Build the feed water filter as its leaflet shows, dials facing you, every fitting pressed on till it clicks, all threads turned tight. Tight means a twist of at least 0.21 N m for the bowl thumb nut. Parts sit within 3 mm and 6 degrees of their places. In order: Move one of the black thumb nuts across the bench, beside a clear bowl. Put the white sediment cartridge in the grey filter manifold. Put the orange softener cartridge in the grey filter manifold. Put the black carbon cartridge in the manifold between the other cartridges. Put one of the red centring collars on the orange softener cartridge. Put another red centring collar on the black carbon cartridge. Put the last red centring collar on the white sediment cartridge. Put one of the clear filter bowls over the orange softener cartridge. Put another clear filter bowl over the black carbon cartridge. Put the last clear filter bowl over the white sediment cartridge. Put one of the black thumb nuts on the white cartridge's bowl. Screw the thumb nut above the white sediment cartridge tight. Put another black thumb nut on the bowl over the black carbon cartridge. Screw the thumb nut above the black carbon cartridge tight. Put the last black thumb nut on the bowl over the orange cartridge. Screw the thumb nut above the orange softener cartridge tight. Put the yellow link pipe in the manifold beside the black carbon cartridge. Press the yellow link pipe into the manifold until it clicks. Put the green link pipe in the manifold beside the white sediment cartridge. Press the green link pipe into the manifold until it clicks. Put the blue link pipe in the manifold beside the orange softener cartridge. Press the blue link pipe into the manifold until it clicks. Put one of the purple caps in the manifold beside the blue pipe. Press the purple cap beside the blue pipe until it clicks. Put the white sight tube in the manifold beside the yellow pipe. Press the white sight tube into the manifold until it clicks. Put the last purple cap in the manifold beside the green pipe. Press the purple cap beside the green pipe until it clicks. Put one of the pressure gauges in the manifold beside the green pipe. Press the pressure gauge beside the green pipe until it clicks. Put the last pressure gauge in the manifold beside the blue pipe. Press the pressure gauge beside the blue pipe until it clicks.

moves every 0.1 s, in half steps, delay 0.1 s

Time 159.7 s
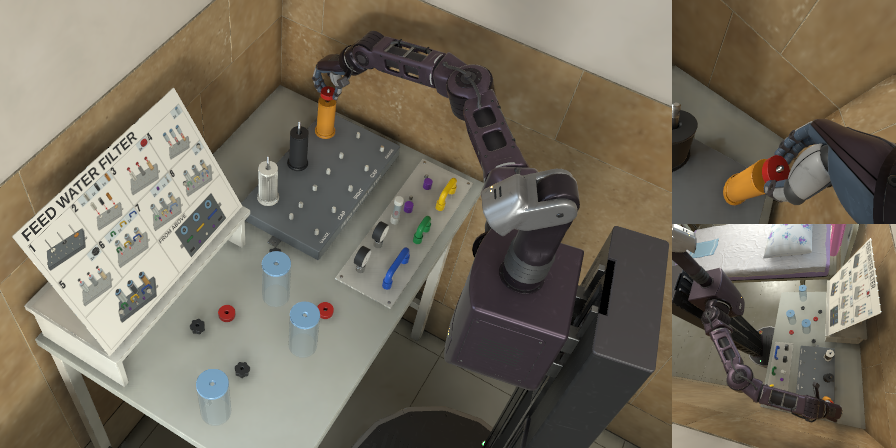C553 R519830588500600500424499565028t513516605i520557605m505557605r491536547l482535543e586770529

hold
R502498496500500500500
hold
hold
R500498498t500507499i500498500m500496499
R500496498t500501500i500500501m500499500
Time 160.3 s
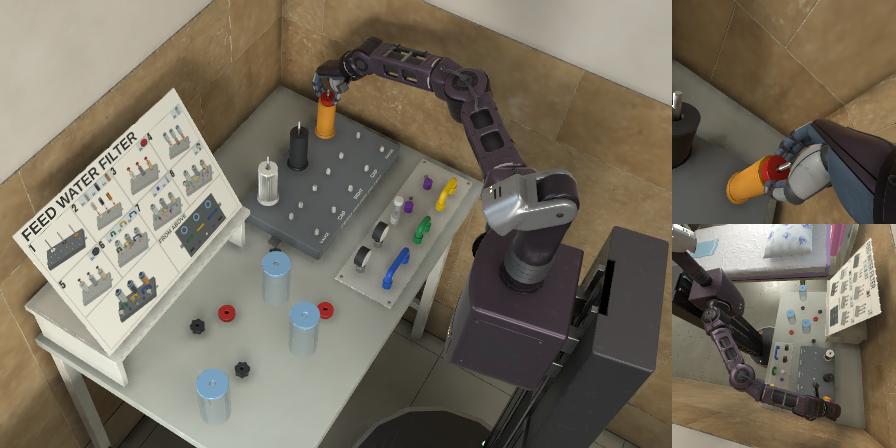C553 R519832588500600500424500565028t513516605i520557605m505557605r491536547l482535543e585771529

R500494498t500498500i500502500m500502500
R502488496500498500500t500496500i500504500m500504500
R501470490500496500500t500491500i500513499m500512500r500500501l500500501
R500454478500490500500m500511500r501497503l500499504
R502448446500482500500t500497500i500508500r500498505e546470505
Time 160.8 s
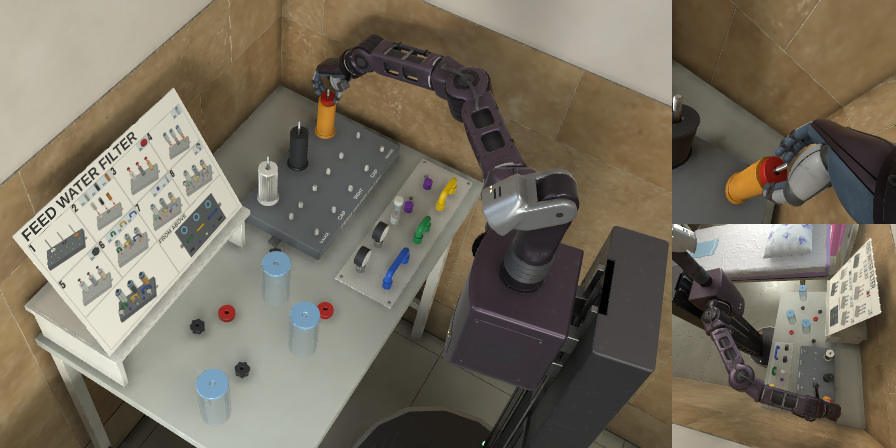C553 R519829588500600500424500564038t513512605i520562606m505562606r491536547l482535543e586770529

R504454412500474500500r500499503
R504470387500470500500r500500502l501499503
R504486379500468500500r500500502l501499503
R503498377498468498500
R501506378498468498500r500500502
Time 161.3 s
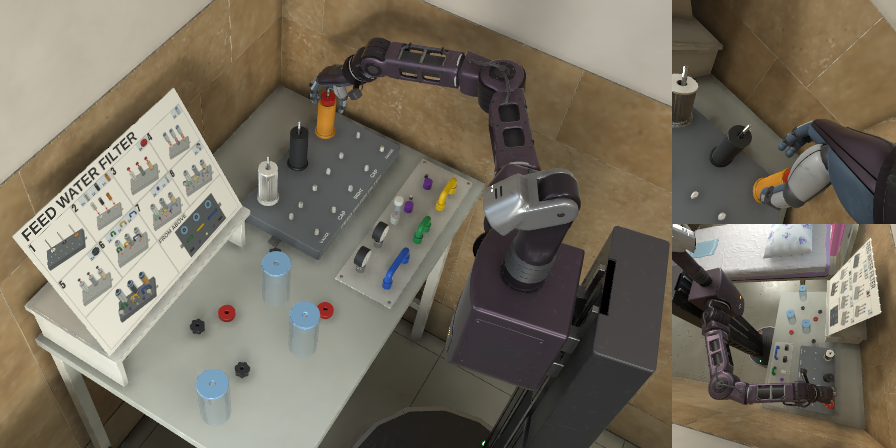C553 R520820567500600501412499547049t513508605i520570606m505570605r492534552l482533548e601766530

R501510378498468500500r500500502l500500501
R502512380498468500500
R503516377498468500500
R504518379498468498500r500500501
R502520380498468498500
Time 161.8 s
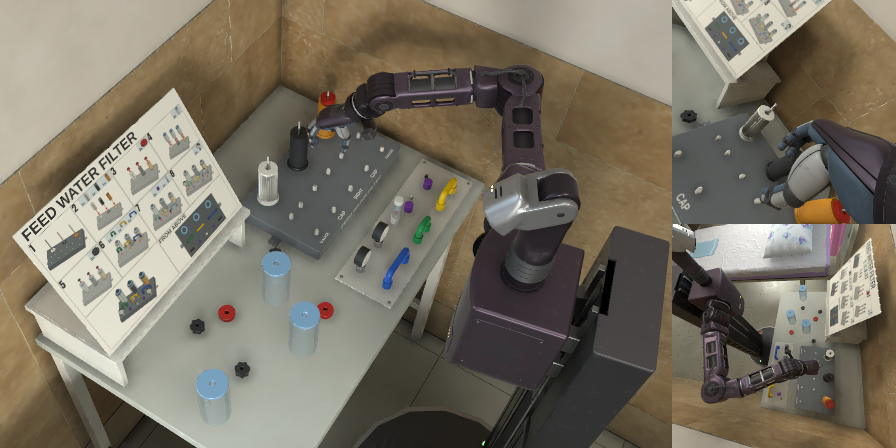C553 R520823537500600501402500521049t513508605i520570606m505570605r492533555l482533550e609768530

R502522382498468500500
R502524382500468500500
R502526384500470500500
R502530384498470500500
R502534384498468500500
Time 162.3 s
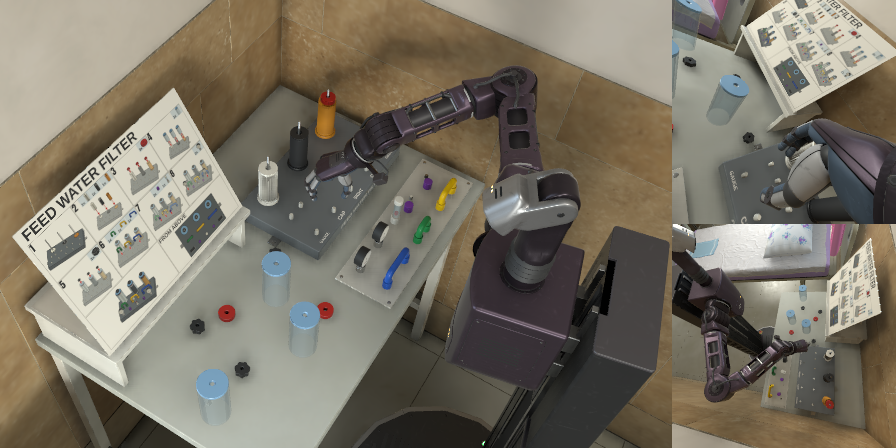C553 R521828508500600501400500494049t513508605i520570606m505570605r492533555l482533550e606769530

R502540388500468498500
R500546390500468498500
R501554394498470500500e415502494
R501564400498470500500
R502574416500472500500
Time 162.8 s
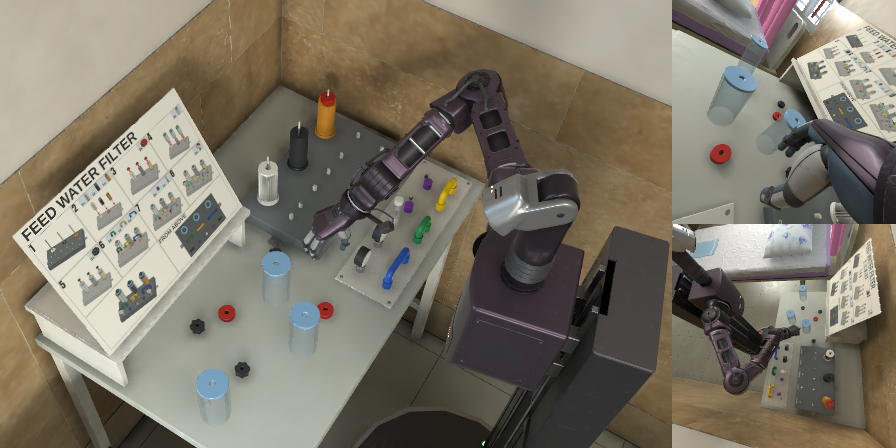C553 R521840480500600500406500467049t513508605i520570606m505570605r492533555l482533550e589772530

R503584432500476500500
R503578456500484500500
R502564476
R501536490
R500512496
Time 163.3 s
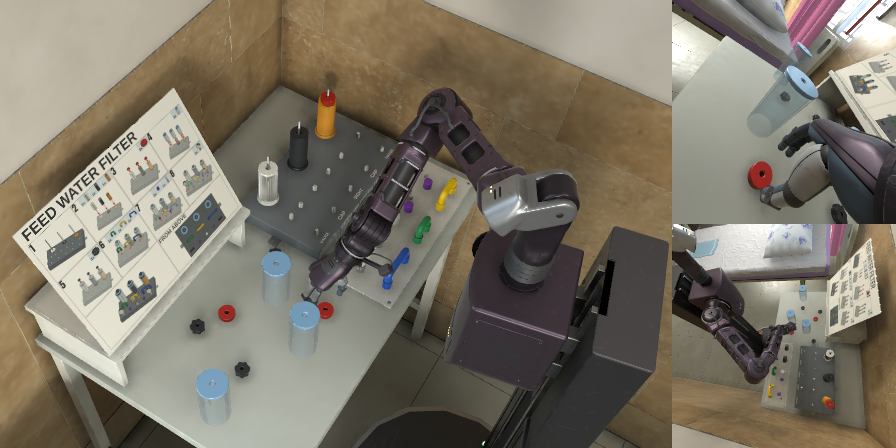C553 R522858465501600501413501451049t513508605i520570606m505570605r492533555l482533550e575783525

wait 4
R500500500
hold
hold
hold
R500514498
R500530498498500502500
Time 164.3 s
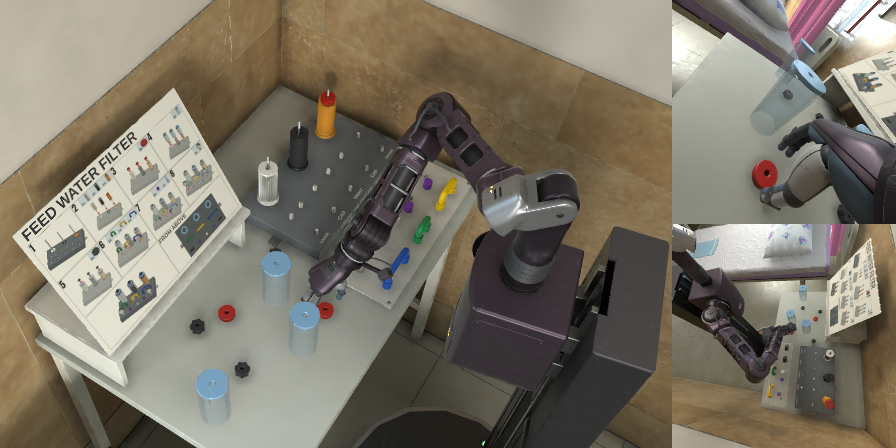C553 R521860465500600500413501451049t513508605i520570606m505570605r492533555l482533550e575784525

R500536496
R500530498
R500518498
hold
hold
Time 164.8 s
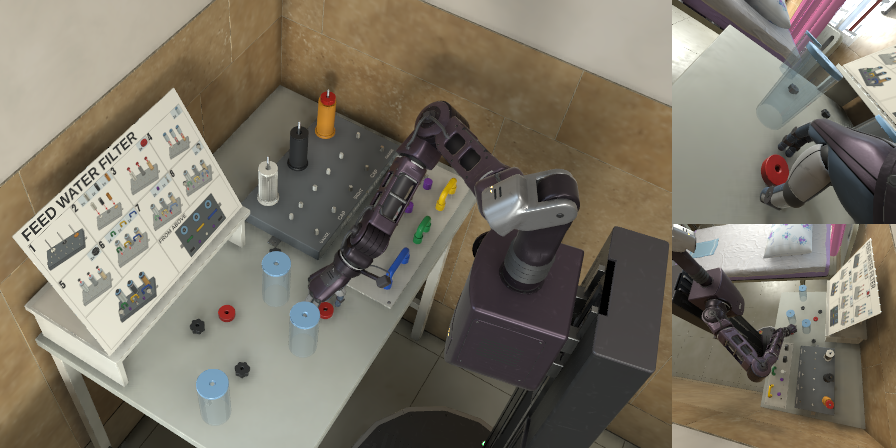C553 R521867465500600500413499451049t513508605i520570606m505570605r492533555l482533550e575789524

hold
Rt499504500i499496500m500495500
hold
Rm500495500
Rt500504500i500494500m500495500
Rt500504500i500494500m500495500
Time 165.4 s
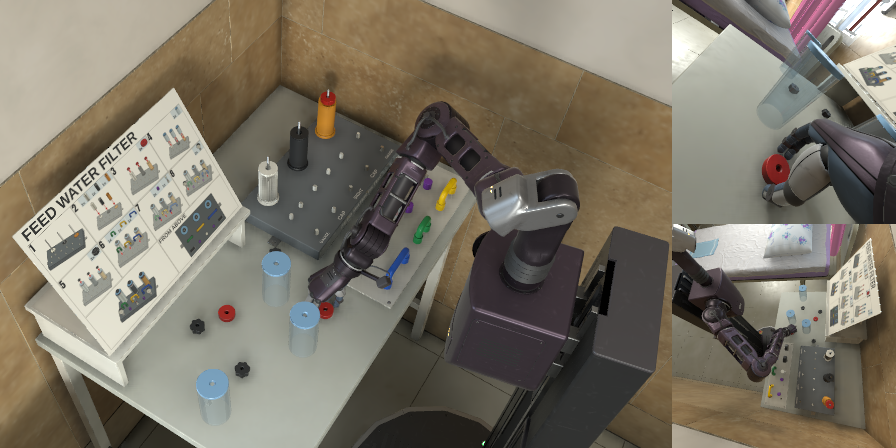C553 R521867465500600500413499451041t512512605i520566606m505565605r492533555l482533550e575789524

Rt500504500i500494500m500495500
Rt500505500i500493500m500495500
Rt500505500i500493500m500495500
Rt500501499i500497499m500499499
Rt501506499i500497499m500498499
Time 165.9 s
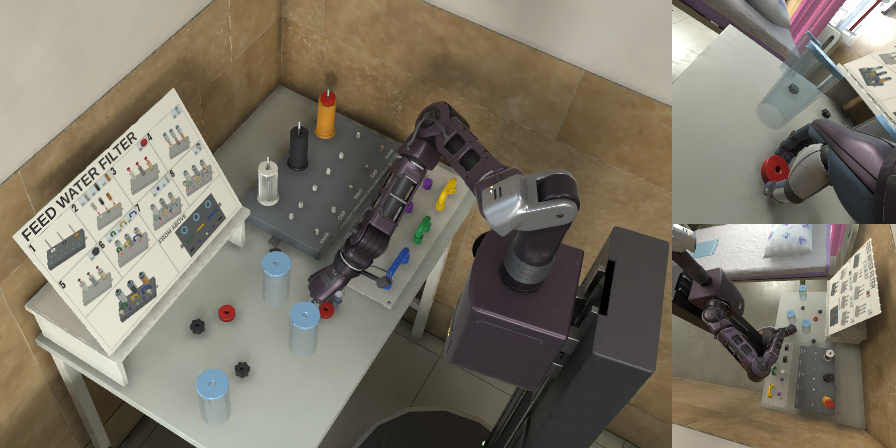C553 R521867465500600500413499451030t512515605i520558606m505558606r492533555l482533550e575789524

Rt501512497i500496498m500497498r500500498l500500498
Rt501515497i499494498m500495498l501500498
R500486502r500500497
R503464508i499492499m500494499l501501498
R506442526500504500500r500500498e523450518
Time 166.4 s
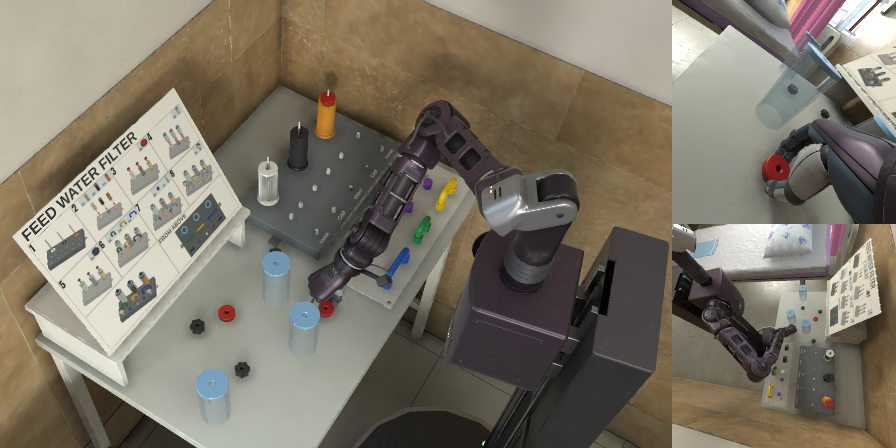C553 R521865465499600500413499451029t512517604i520558605m505559605r492533553l482533548e575788524

R512430551502508500500t502512498r500500498l500500498e546436525
R513430575502510500500e564428526
R514436587500510500500t502513498i499493498m500494498r500500498l500500498e580440520
R509442594500512500500e587460514
R505448598500512498500r500500498l500501498e587478508
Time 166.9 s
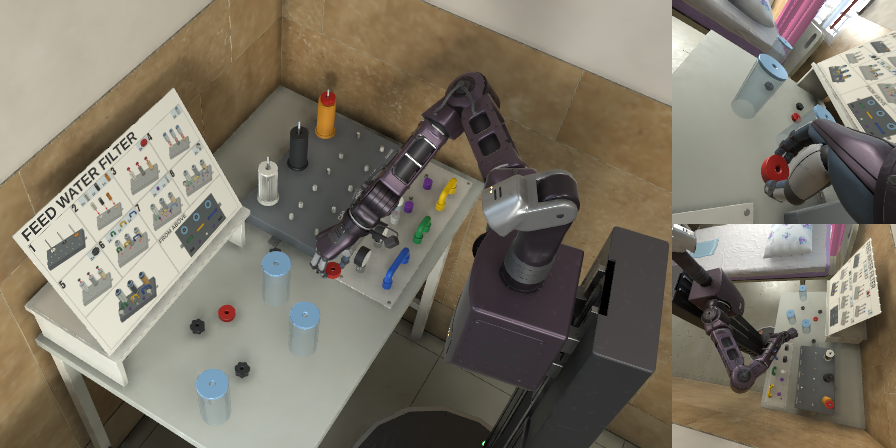C553 R524848485499600500409499459029t513517605i520558606m505558605r492533550l482533545e592772530

R499450598500512498500
R493452599500512500500
R487454599502510500500r500501499l500501499
R481456600502510500500
R477458598500510498500
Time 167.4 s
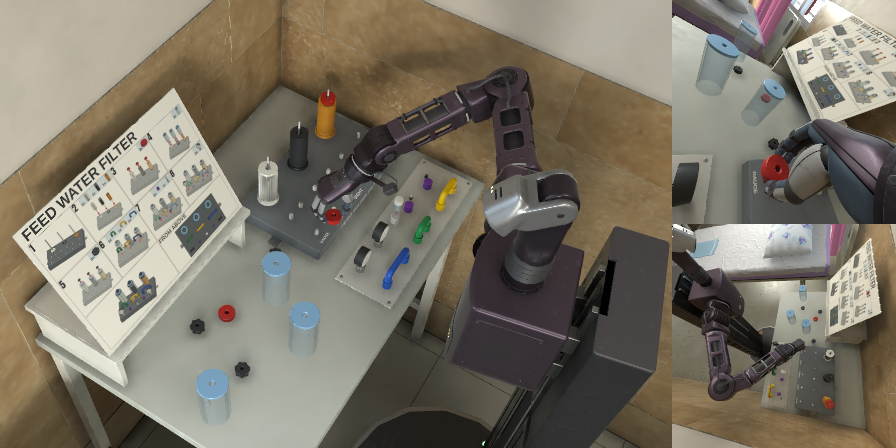C553 R523837508499600500406499467029t513517605i520558606m505558605r492534548l482535543e604769530

R473458598500510498500
R469460596502510500500r500501499
R465460597502510500500
R463462595502508500500
R459464595500508500500e446482498
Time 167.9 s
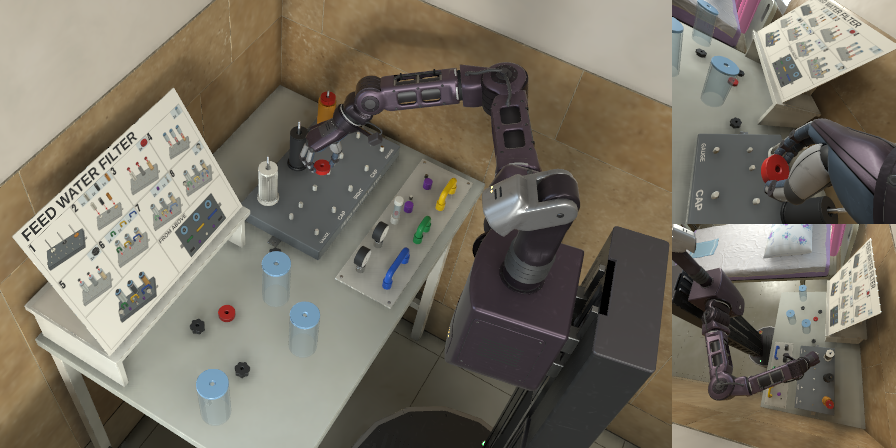C553 R515827533500600500403500476029t513517605i520558606m505558605r492535547l482535543e602767530

R459466595502508500500r499501500e438484496
R459468597502510500500
R462478587502508500500
R469490568502508500500
R481498541
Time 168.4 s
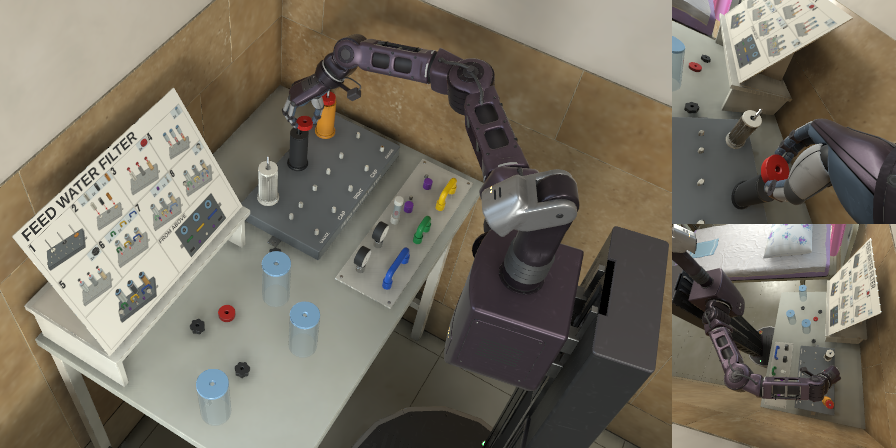C553 R505820557500600500402500482029t513517605i520558606m505558605r491536547l482535543e585765529

R493500519
hold
hold
R502498496
R500500496
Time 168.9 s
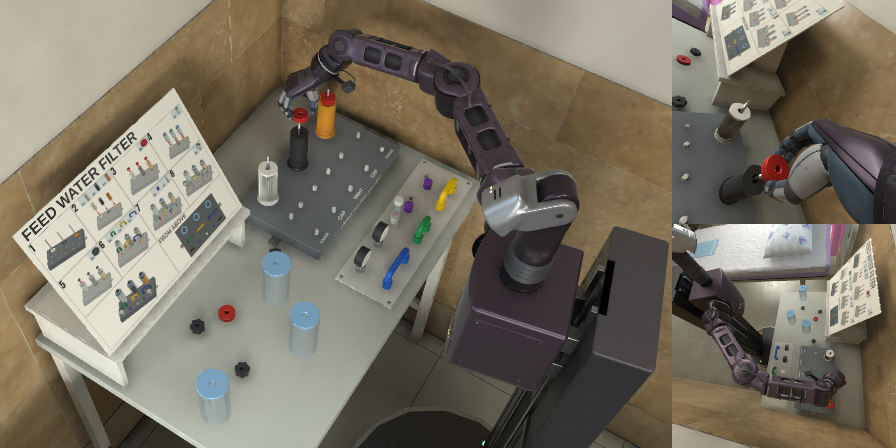C553 R503820561500600500401500484029t513517605i520558606m505558605r491536547l482535543e579766528

R500510498
R500522498
R500532498
R500536496
R502542496
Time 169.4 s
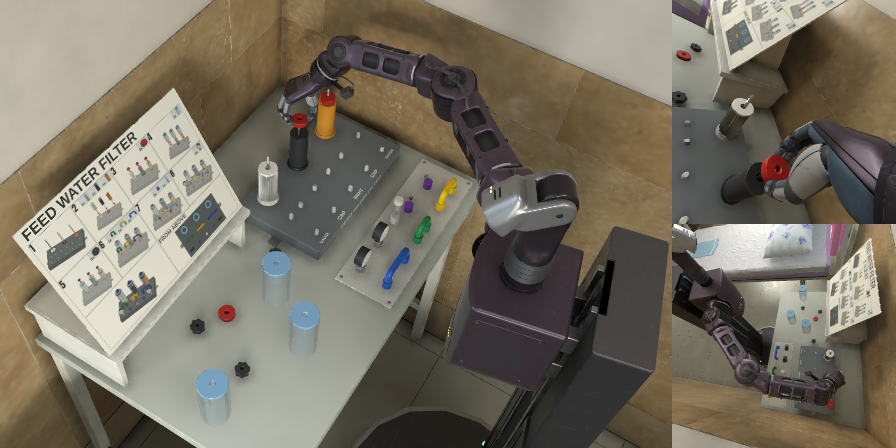C553 R503825561500600500401500484029t513517605i520558606m505558605r491536547l482535543e578768528

R502544498
R502530498
hold
hold
hold
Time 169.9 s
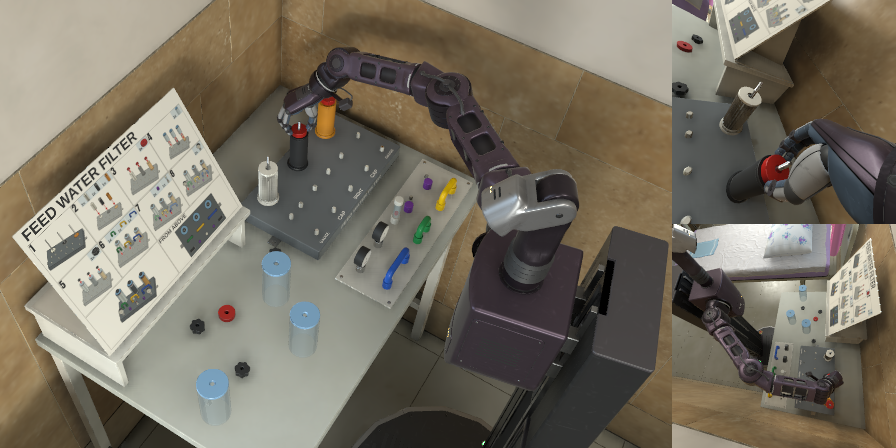C553 R503832561500600501401500484029t513517605i520558606m505558605r491536547l482535543e576773527

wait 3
R502498496
hold
R502498496
hold
hold
R502496496t501507499i499496499m500497499
R502494496t501500500i500499500m500499500
R502492498t500498500i500502500m500502500
R502488496t500496500i500504500m500504500
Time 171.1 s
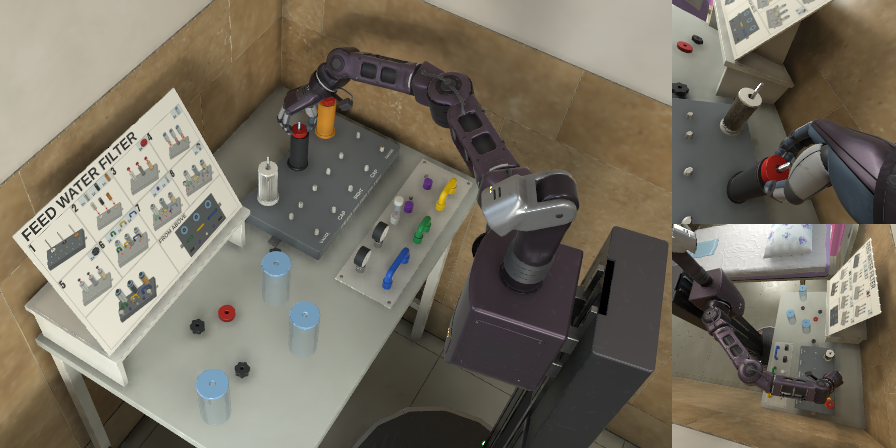C553 R503832561500600501401500484030t513516605i520558606m505558605r491536547l482535543e577772527

R502474494t500491500i500513500m500512500r500500501l500500501
R499456484500502500500i500511500r500499504l500500503
R489444457500508500500t500497500i500507500m500507500r500499503l500499503
R479444427500514500500r500499505l501498504e532450506
R473456406500518500500r500499504l500499503e530450502
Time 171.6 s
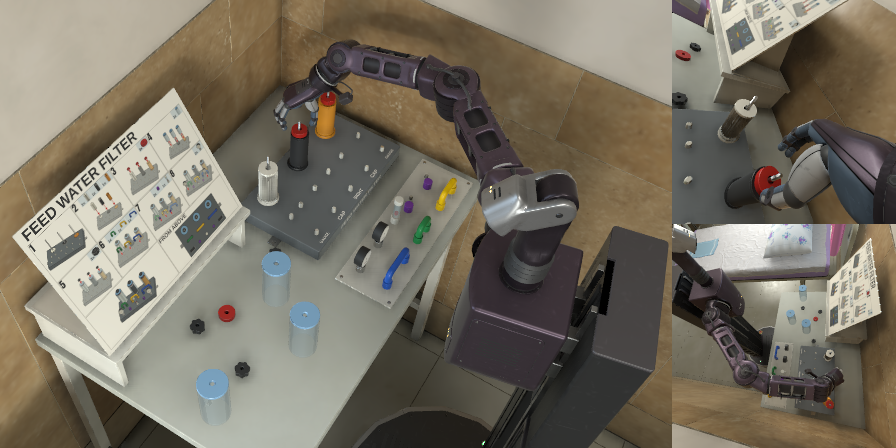C553 R502824557500600501401500486050t513507605i520570606m506570606r491535550l481535545e580768528

R473470396500520502500r500499504
R470486390500522500500r500500502l500500501
R468492390498522500500r500500502l501500501e488480495
R468498388498522500500e475492494
R468500390498522500500e469498492
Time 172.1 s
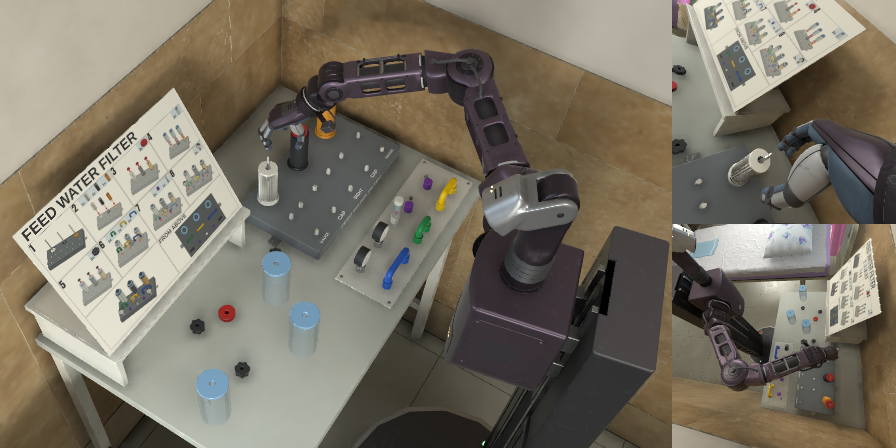C553 R495817532500600501400500503049t513509605i520570606m506570605r491534555l482533549e583758528

R468504390500522500500l500500501e451492485
R468506390500522502500e442486480
R468510392500522502500
R470514392498522500500
R470520394498522500500l501499500
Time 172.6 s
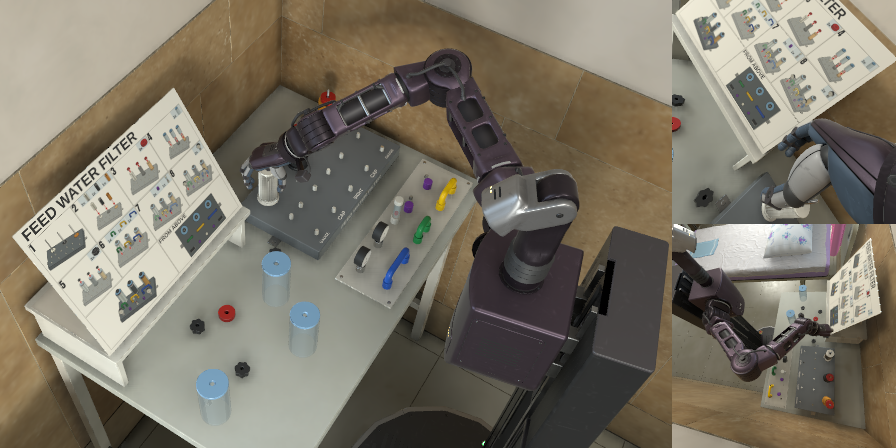C553 R487819505500600501402500521049t513509605i520570606m506570605r491534556l482533550e570756524

R470524394500522500500
R471534396500520500500e414512446
R471542398500520500500e416518440
R473552408500518502500e424532439
R478562413500518502500e432542439
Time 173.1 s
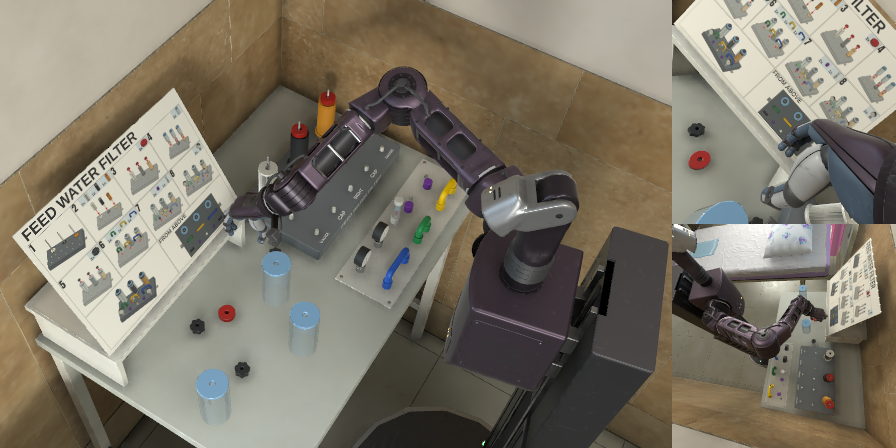C553 R479827479501600501408500539049t513509605i520570606m506570605r491534556l482533550e549759512

R481576425500514500500e439552438
R483586435500512500500
R486596451500510500500
R492596467e475566456
R497582482500504502500e486556467
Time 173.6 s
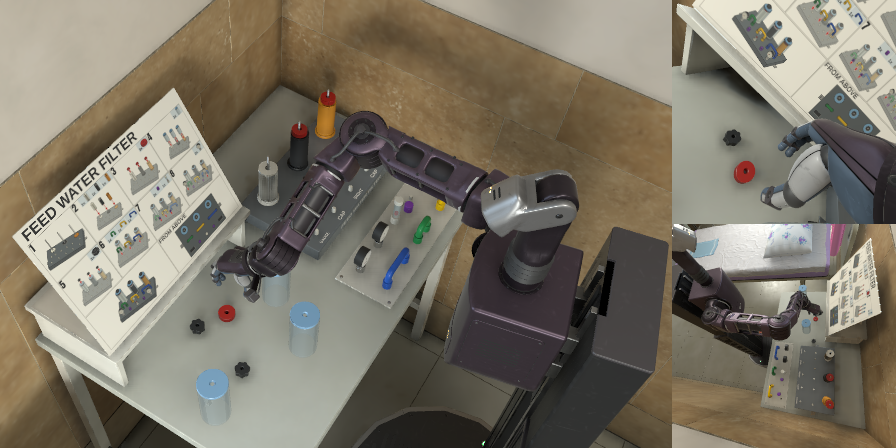C553 R474847461501600501413500550049t513509605i520570606m506570605r491534556l482533550e534773496

R501562490e495540480
R502532496
hold
hold
R502498498
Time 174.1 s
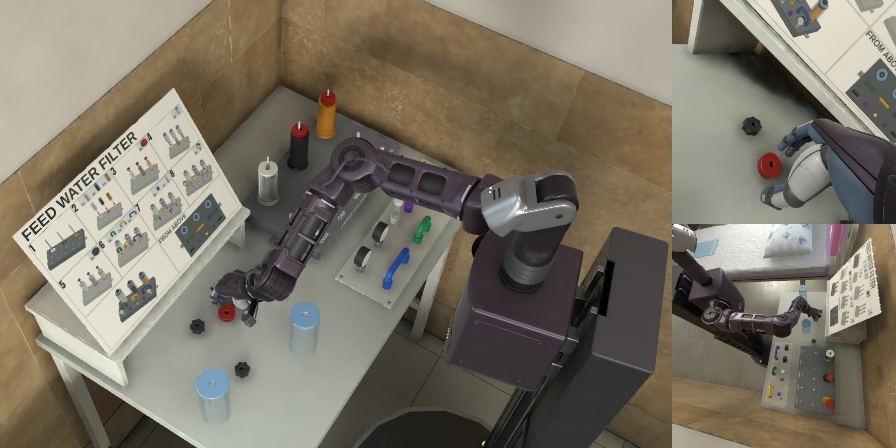C553 R473860459500600501414500551049t513509605i520570606m506570605r491534556l482533550e532782491

hold
R494506502
R483518509
R479530512498498500500
R486534505
R496530500
hold
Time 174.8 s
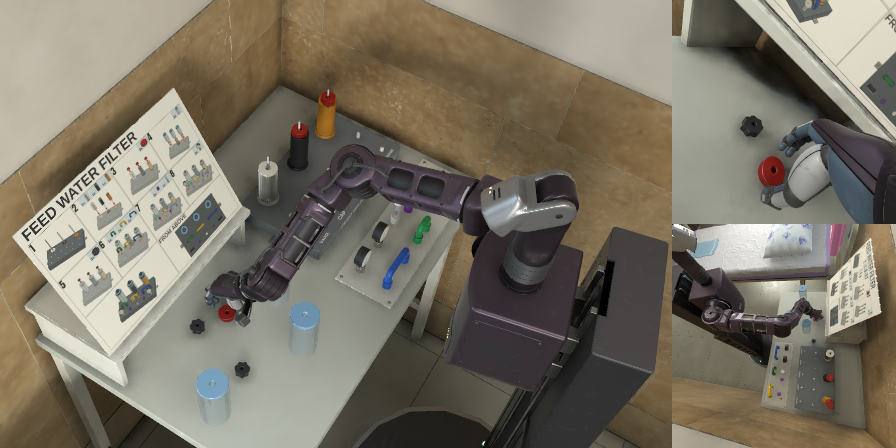C553 R470866461500600500414500551049t513509605i520570606m506570605r491534556l482533550e532787489

hold
hold
Rt500504500i500496500m500495500
hold
Rt500504500i500496500m500495500
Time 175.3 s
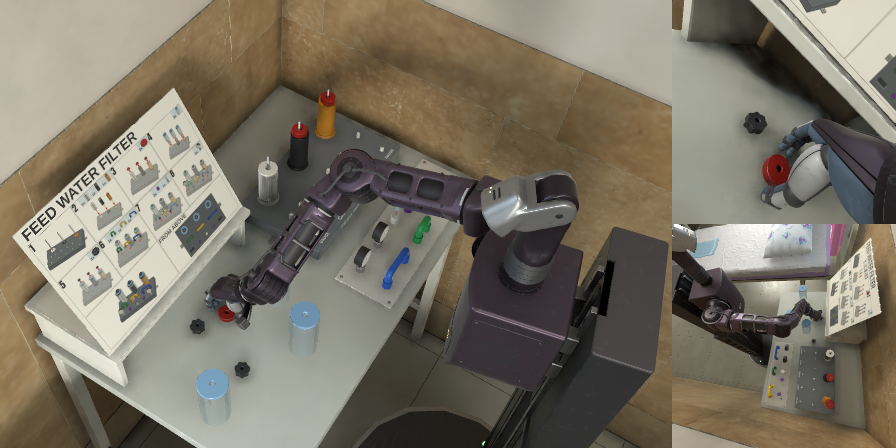C553 R470867461500600500414500551045t513510605i520568606m506568606r491534556l482533550e532787489

Rt500504500i500494500m500494500
Rt500504500i500494500m500494500
Rt500504500i500493500m500494500
Rt500505500i500493500m500494500
Rt500501500i500493500m500499500
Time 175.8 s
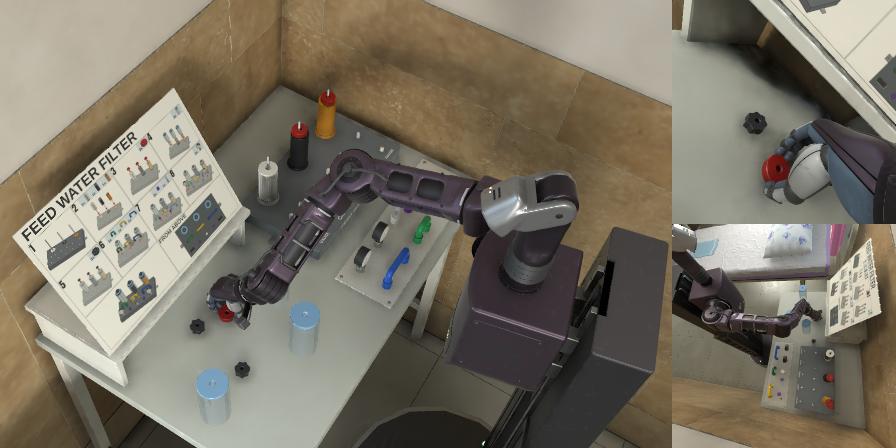C553 R470867461500600500414500551032t513515605i520559606m505560606r491534556l482533550e532787489

Ri500497499m500498499
Rt500507499i499497499m500497499r500500499
Rt501513497i499496498m500495498r500500497l500500498
Rt501512498i499496499
R504498496i499494499m500495499l501500498
